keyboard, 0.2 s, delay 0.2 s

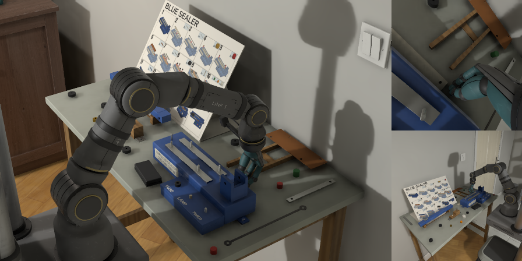R 110 994 1308, -47 83 -30, 69 56 46, 0, tips 12 38 104, 18 45 105, 3 43 105. Base. Camera 1018, 0 54 84, 100 0 0

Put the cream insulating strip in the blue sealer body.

> a5 f1 w8
